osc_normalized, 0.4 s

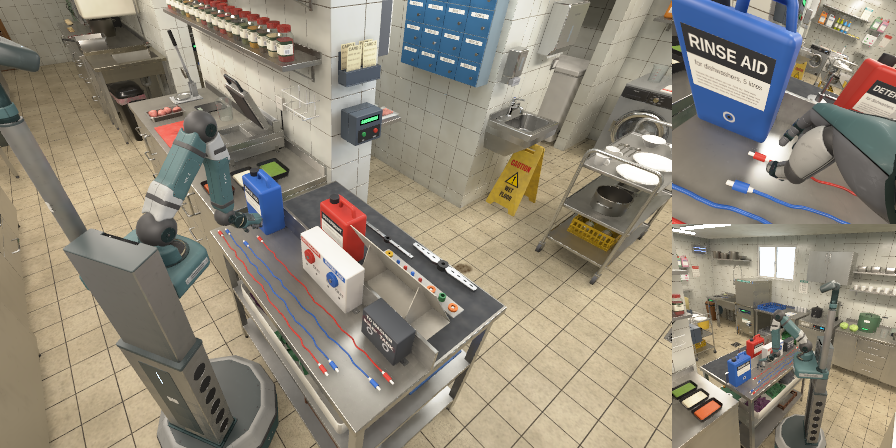R 458 -55 115, 26 29 -92, 77 -63 2, 17, tips 15 25 124, 15 69 125, 6 43 74. Base. Camera -549 -802 1138, 72 26 -64, 34 -94 1

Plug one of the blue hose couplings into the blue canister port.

[-0.109, 0.100, -0.210, 0.115, -0.104, -0.095, 0.66, 0.000, 0.000, 0.000, 0.000, 0.000, 0.000, 0.000, 0.000, 0.000, 0.000, 0.000, 0.000]
